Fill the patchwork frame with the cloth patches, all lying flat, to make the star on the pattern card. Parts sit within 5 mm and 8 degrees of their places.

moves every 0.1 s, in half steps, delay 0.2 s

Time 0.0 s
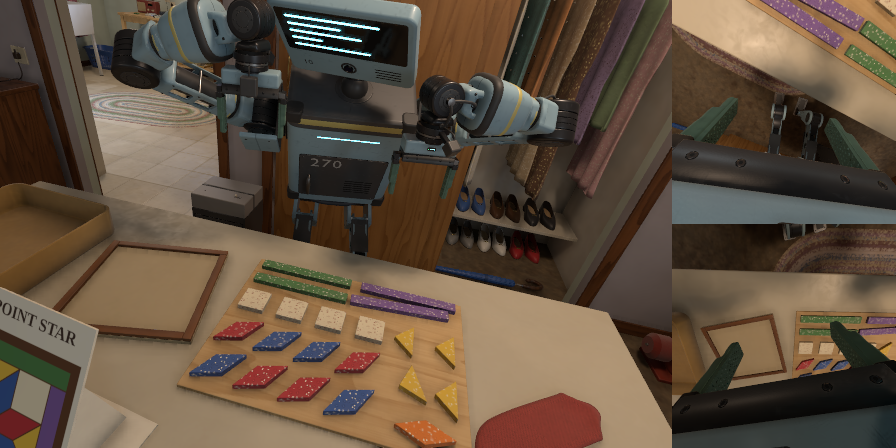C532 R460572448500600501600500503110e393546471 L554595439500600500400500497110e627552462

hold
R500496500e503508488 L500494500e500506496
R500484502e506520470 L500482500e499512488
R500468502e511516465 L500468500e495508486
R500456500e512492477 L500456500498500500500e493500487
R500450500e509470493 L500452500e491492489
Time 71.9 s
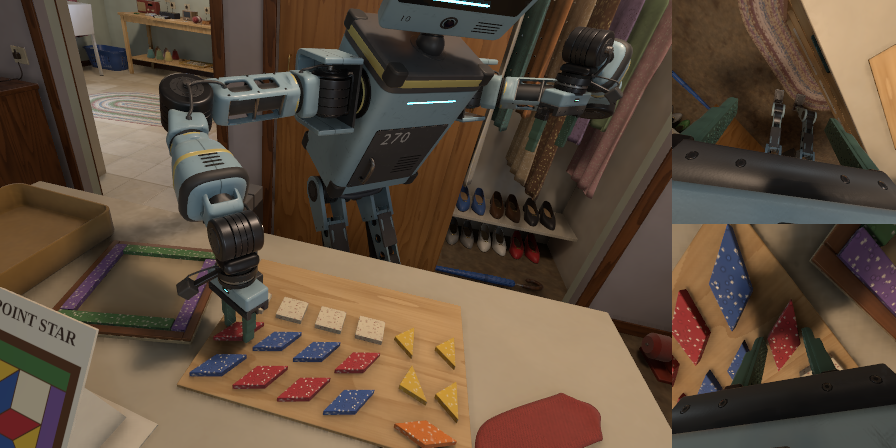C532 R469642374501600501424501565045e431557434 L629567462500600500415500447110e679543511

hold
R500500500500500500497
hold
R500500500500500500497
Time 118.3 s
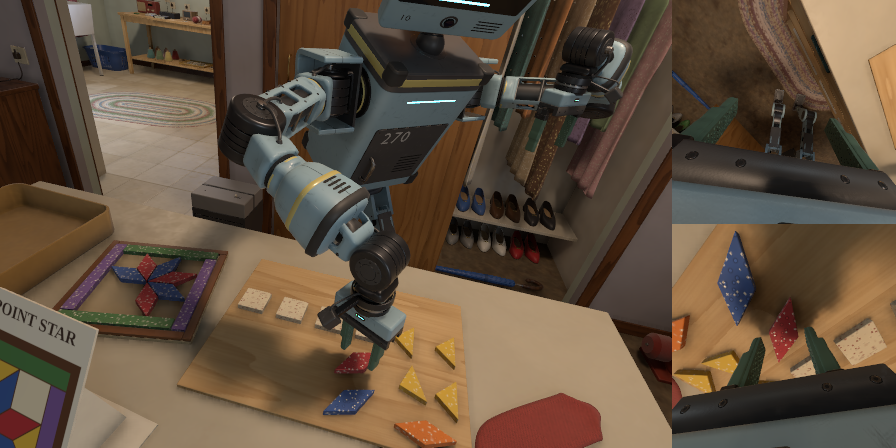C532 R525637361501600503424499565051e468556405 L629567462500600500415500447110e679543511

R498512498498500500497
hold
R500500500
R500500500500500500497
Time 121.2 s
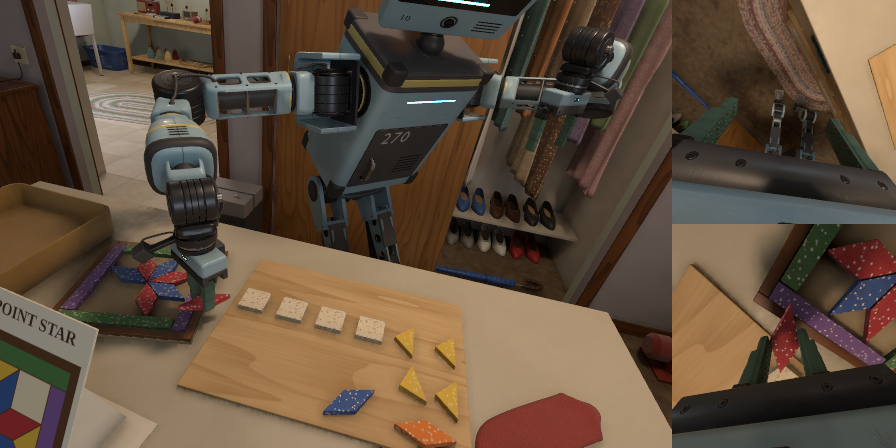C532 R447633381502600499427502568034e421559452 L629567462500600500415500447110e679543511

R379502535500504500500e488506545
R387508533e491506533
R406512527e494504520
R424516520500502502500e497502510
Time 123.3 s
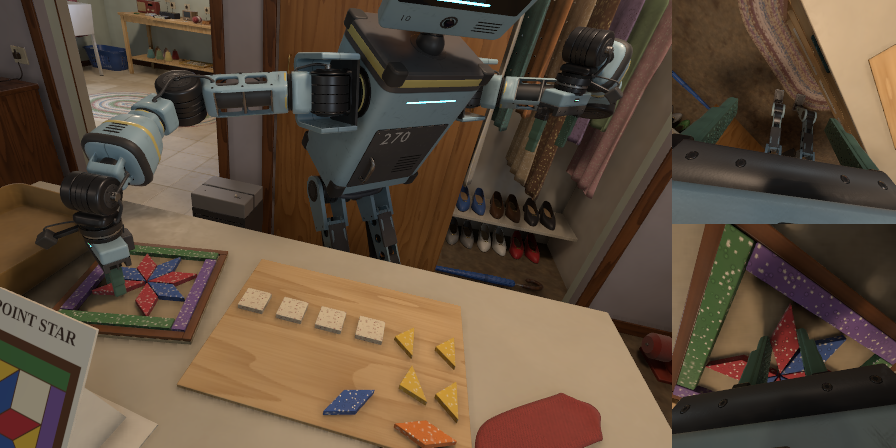C532 R402643394501600499430501571034e417562466 L629567462500600500415500447110e679543511

R500500500
R500500500500500500510
R500500500500500500509
hold
hold
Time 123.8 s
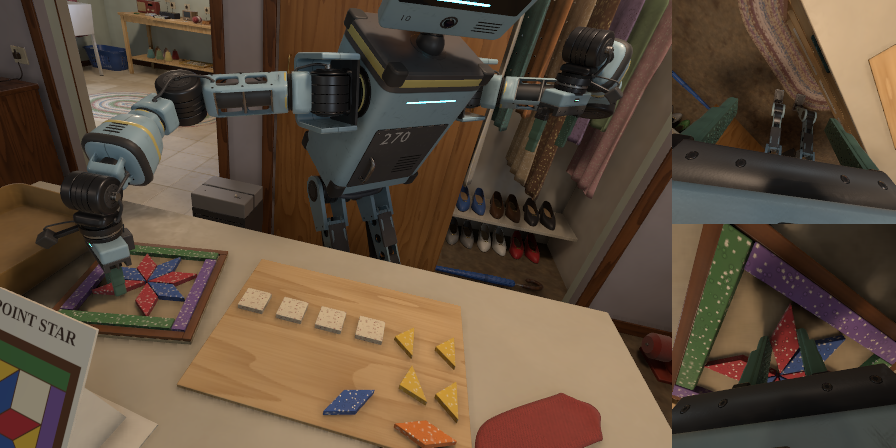C532 R402643394501600499430501571036e417562466 L629567462500600500415500447110e679543511

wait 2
R500482500
R504466498500500500508
R523466490e500498504
R548476478e501500492
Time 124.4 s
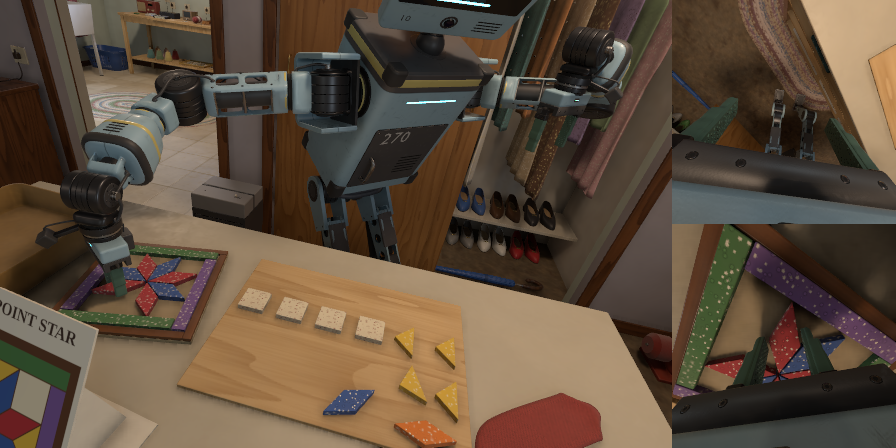C532 R402641394501600499430501571043e417562466 L629567462500600500415500447110e679543511

R573480466500498500500e504496480
R592482457e506494468
R604488454500498498500e510492455
R610496450500496498500e516494445
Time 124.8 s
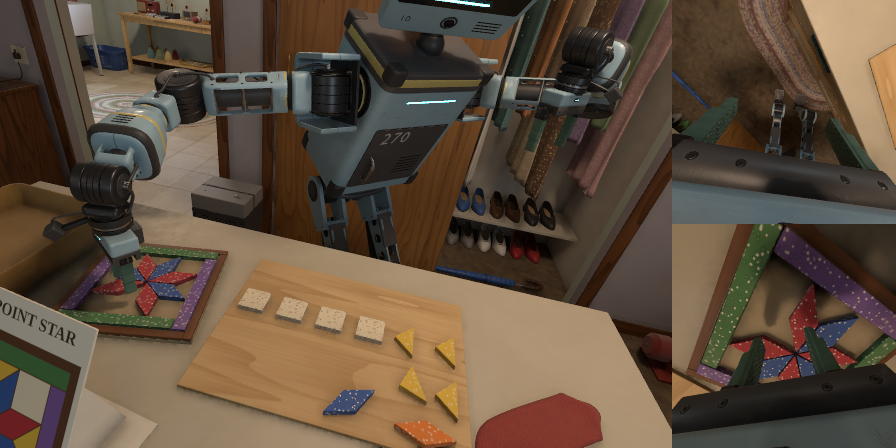C532 R411635390501600499429501571051e417561465 L629567462500600500415500447110e679543511

R610500450e521496435
R610500448500498500500
R612500448500498500500
R612500450500496500500
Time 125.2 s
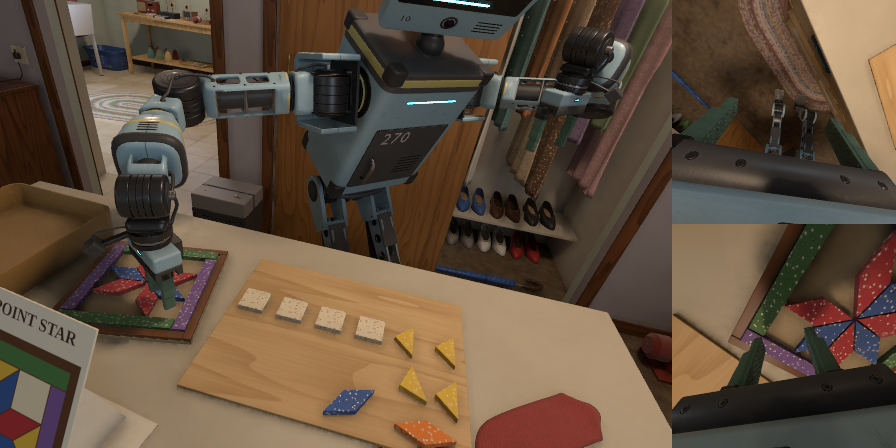C532 R434634380501600500428501569051e420560454 L629567462500600500415500447110e679543511

R612500450
R612500450500498498500
R610500450500498498500
R612500448
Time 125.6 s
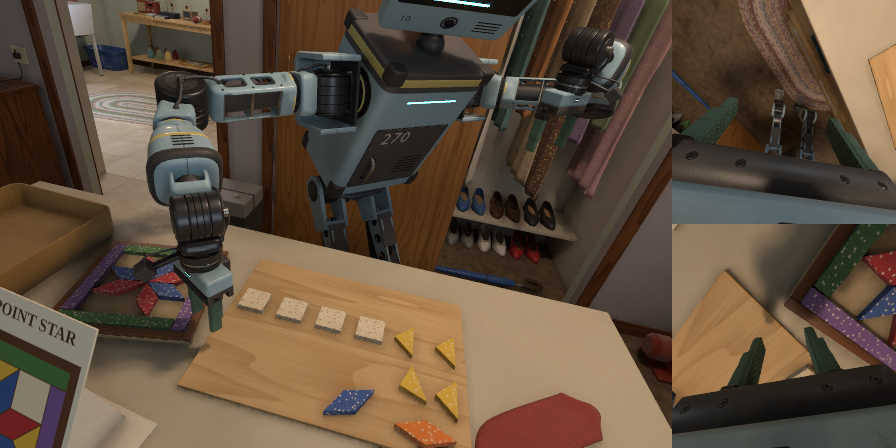C532 R458633369501600500426501568051e428557438 L629567462500600500415500447110e679543511

R612500450500496500500e574488423
R608500452e577488432
R610496450e585492434
R610500452500498500500e591496441
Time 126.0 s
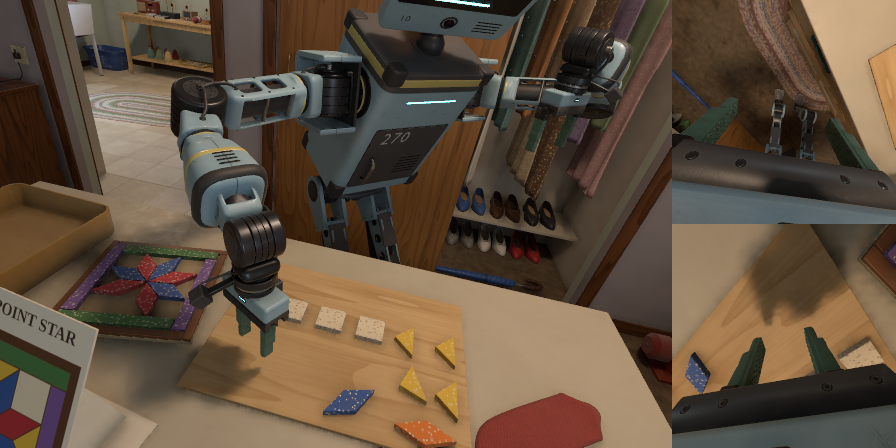C532 R482634359501600501425500566051e442555421 L629567462500600500415500447110e679543511

R608504452
R600510456500496500500
R581514464
R564516471
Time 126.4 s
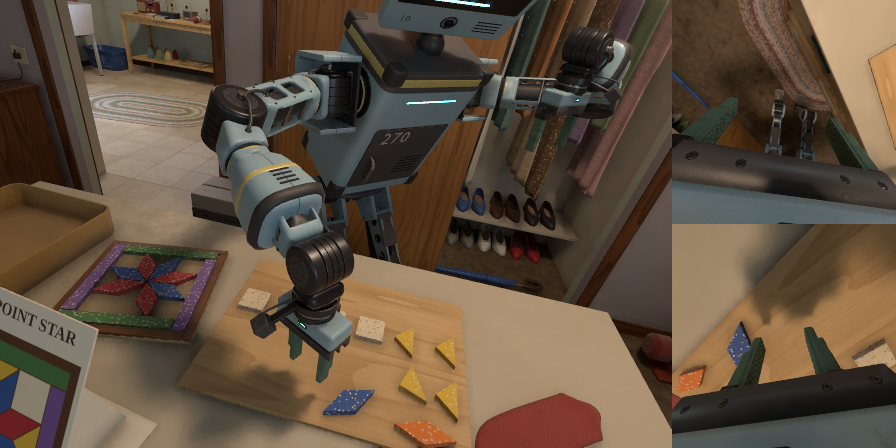C532 R505633349501600501424500565051e462554408 L629567462500600500415500447110e679543511

R542516481
R527510488
R510506495
hold
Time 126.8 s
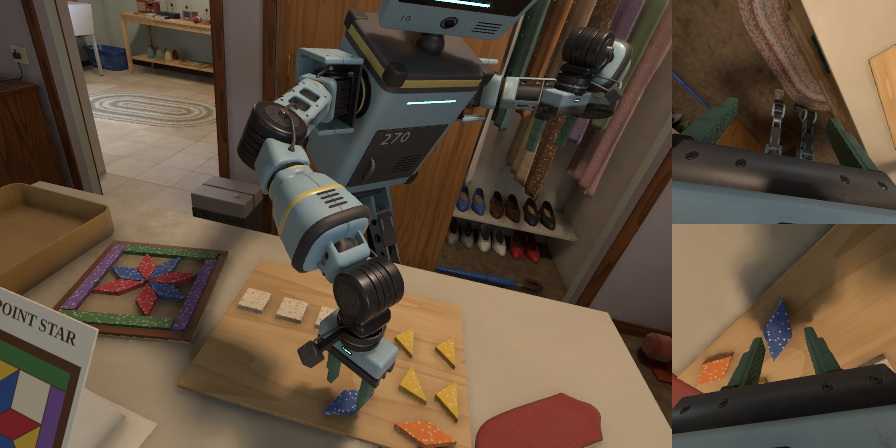C532 R520637342501600501423500564051e478557402 L629567462500600500415500447110e679543511

hold
hold
hold
R498512498
R496524498498500500497
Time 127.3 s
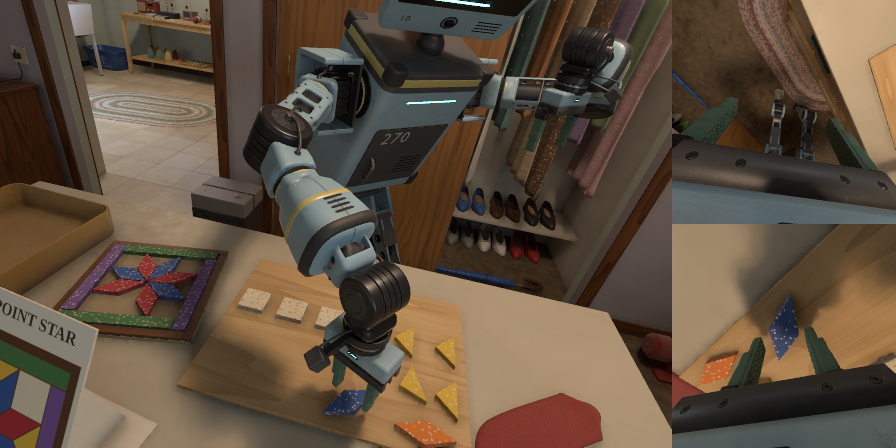C532 R521637342501600501423500564051e479558402 L629567462500600500415500447110e679543511

R498524500
R500512500500500500497
hold
R500500500
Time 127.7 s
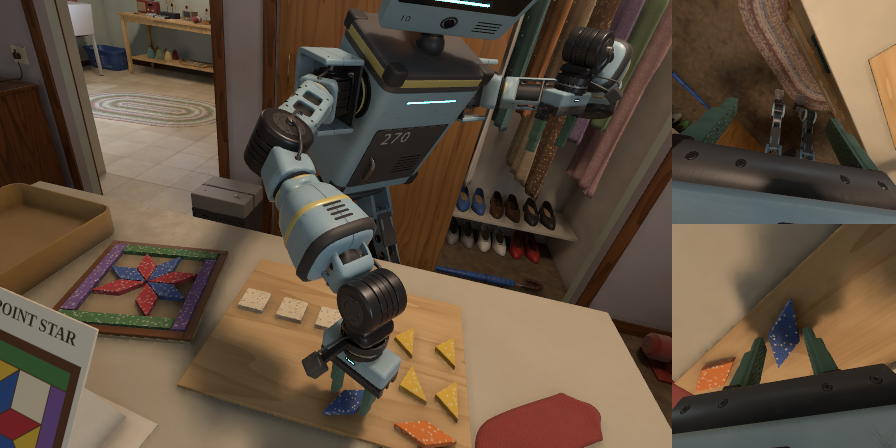C532 R521641342501600500424501564048e480560402 L629567462500600500415500447110e679543511

hold
R500500500500500500497
R500500500500500500496
hold
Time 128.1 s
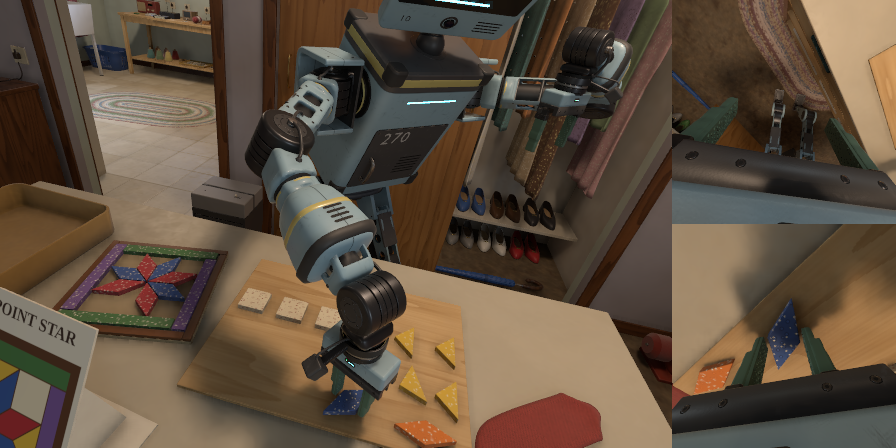C532 R521641341501600500423501564042e480560402 L629567462500600500415500447110e679543511

R500500500500500500497
hold
R500500500500500500497
hold
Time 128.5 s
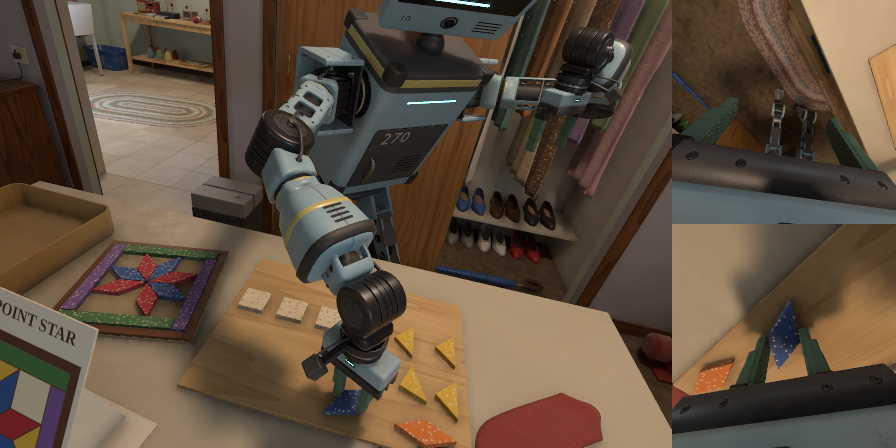C532 R521641341501600500423501564037e480560402 L629567462500600500415500447110e679543511

hold
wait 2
R500484500
R496468502500498500497
R477464508500496500496
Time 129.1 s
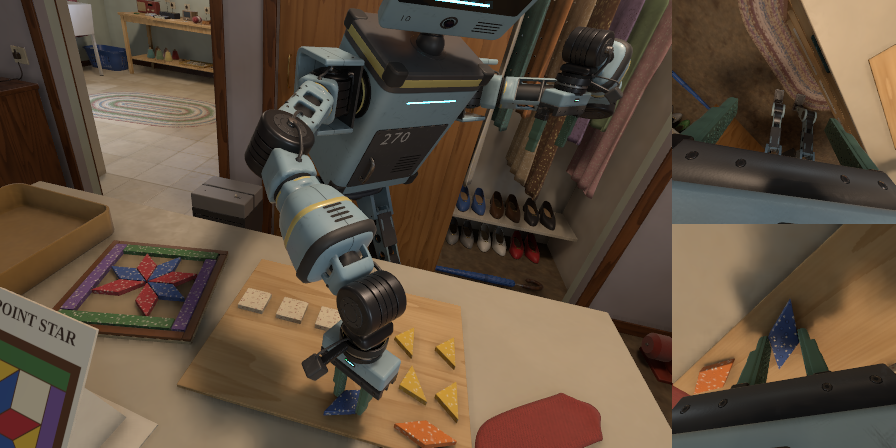C532 R521641341501600500423501564036e480560402 L629567462500600500415500447110e679543511

R450474520500492500509
R423478532500486500497
R405480541500482500500
R392486546500480500497
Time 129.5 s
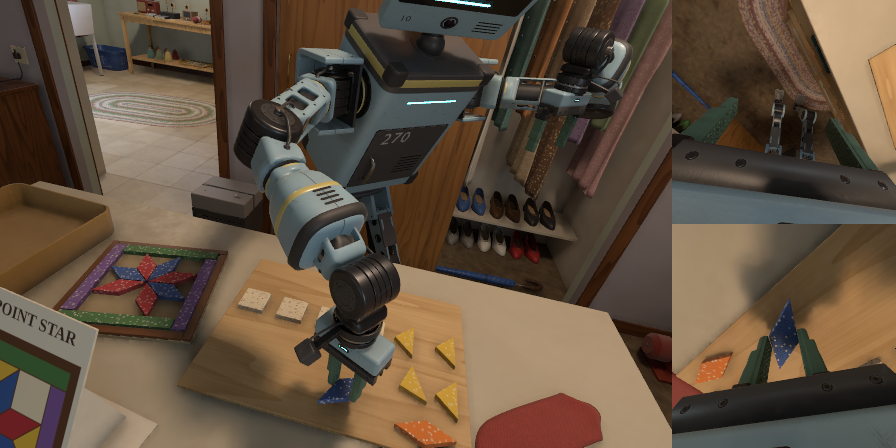C532 R516635344501600500421501562034e473556404 L630567462500600500415500447110e679543511

R407496541500484500500
R448500522502492500497
R488500505
R502500498502500500497
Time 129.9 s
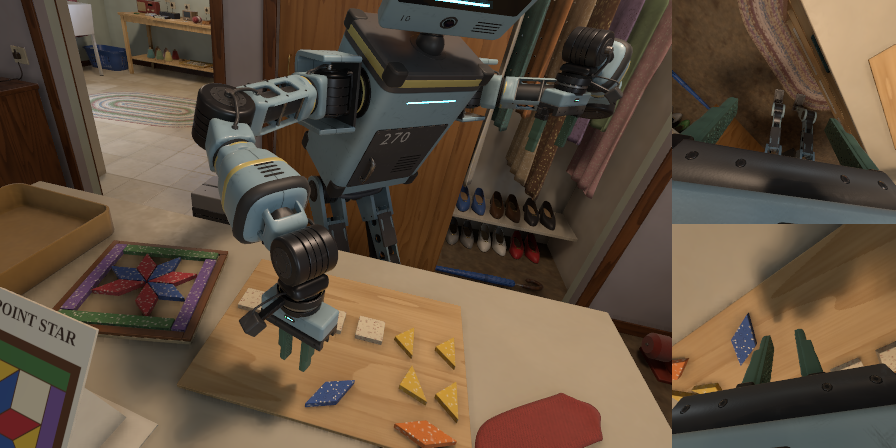C532 R495632352501600499414501551028e452554413 L629567462500600500415500447110e679543511

R502502500500500500500
R500500500
R500500500500500500529
R510502495500502500500
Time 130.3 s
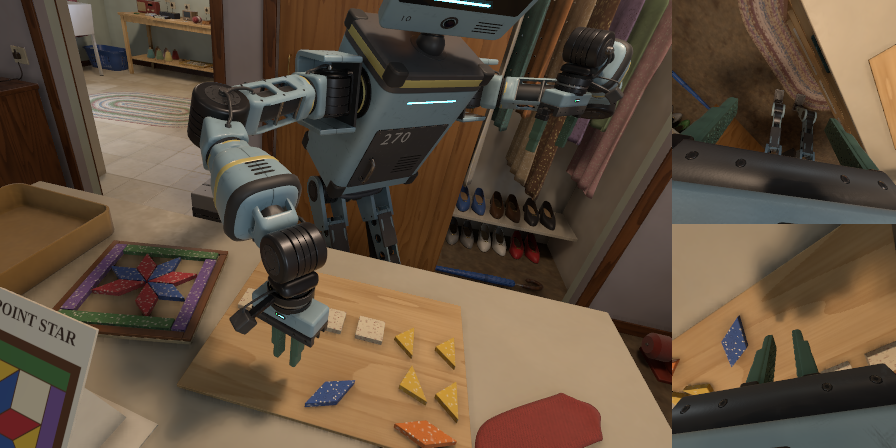C532 R494632353501600500413501550022e451554414 L630567462500600500415500447110e679543511

R529506488500504500500
R552512480500508500500
R568516473500512500500
R568516471500512500500
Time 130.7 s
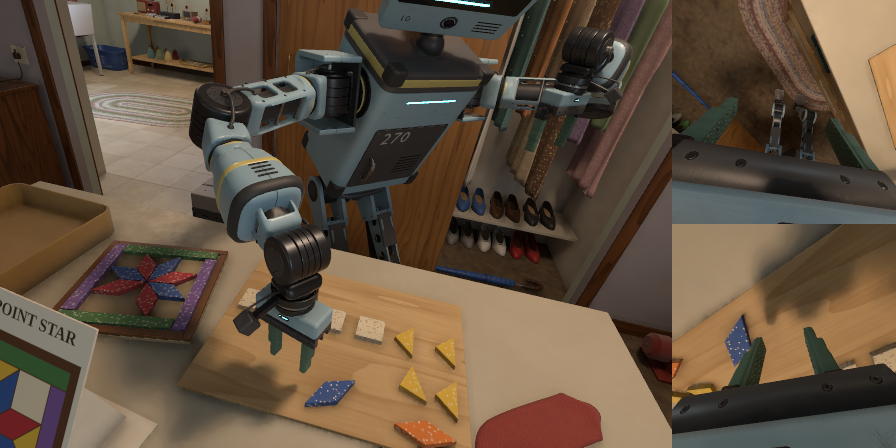C532 R496633352501600500414501551051e453555413 L629567462500600500415500447110e679543511

R558514474500510500500
R541512483500508500500
R525510490
R510506495
